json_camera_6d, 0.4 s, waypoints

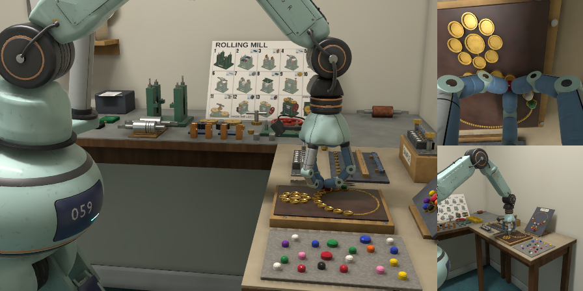R 202 80 1016, 1 97 25, 69 -19 69, 6, tips 0 -12 132, 9 5 132, -9 5 132. Camera 367, -1 -97 -25
{"arm": {"position": [0.202, 0.080, 1.016], "rotation": [-0.719, -0.170, 0.674, 0.695, -0.185, 0.695], "gripper": 0.006, "thumb": [0.000, -0.012, 0.132], "index": [0.009, 0.005, 0.132], "middle": [-0.009, 0.005, 0.132]}}

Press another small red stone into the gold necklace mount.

{"arm": {"position": [0.202, 0.095, 1.020], "rotation": [-0.719, -0.170, 0.674, 0.695, -0.185, 0.695], "gripper": 0.000, "thumb": [0.000, 0.002, 0.121], "index": [-0.007, -0.006, 0.117], "middle": [0.008, -0.006, 0.116]}}
